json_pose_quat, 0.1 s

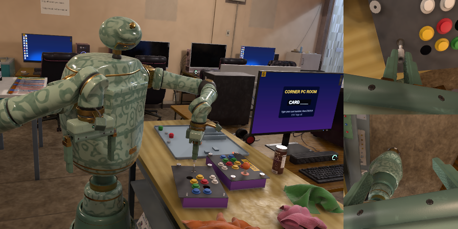R 274 -436 1111, 0 1 -100, -40 -92 -1, 110. L 399 91 961, 0 0 -100, 17 -99 0, 12. Base. Camera 742 -1028 1463, -37 89 -27, 91 40 7
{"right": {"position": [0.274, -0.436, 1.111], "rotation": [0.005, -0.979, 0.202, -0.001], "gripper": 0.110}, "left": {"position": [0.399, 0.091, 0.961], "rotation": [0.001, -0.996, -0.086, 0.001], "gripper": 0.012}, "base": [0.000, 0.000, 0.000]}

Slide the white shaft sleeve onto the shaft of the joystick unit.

{"right": {"position": [0.274, -0.436, 1.110]}, "left": {"position": [0.400, 0.091, 0.959], "rotation": [0.001, -0.996, -0.087, 0.001], "gripper": 0.000}}
